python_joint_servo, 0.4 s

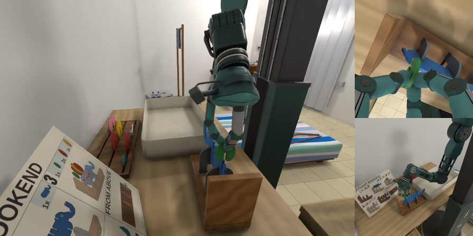R joints -75 5 121 14 -86 162, 148 368 201, 1 5 -100, 13 -99 -4, 1, tips 0 -13 152, 6 3 150, -6 3 151. Torso joints 783. Base. Camera 230 681 404, 8 -90 -42, -100 -7 -2
arm.servo_j([-1.317, 0.090, 2.117, 0.245, -1.501, 2.827])
arm.gripper.move(0.001)
arm.move_thumb(0.000, -0.013, 0.152)
arm.move_index(0.006, 0.003, 0.150)
arm.move_middle(-0.006, 0.003, 0.151)
torso.move(0.783)
base.move(0.000, 0.000, 0.000)

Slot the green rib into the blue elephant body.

arm.servo_j([-1.321, 0.071, 2.087, 0.241, -1.453, 2.816])
arm.gripper.move(0.019)
arm.move_thumb(0.000, 0.009, 0.138)
arm.move_index(-0.019, -0.011, 0.131)
arm.move_middle(0.019, -0.011, 0.130)
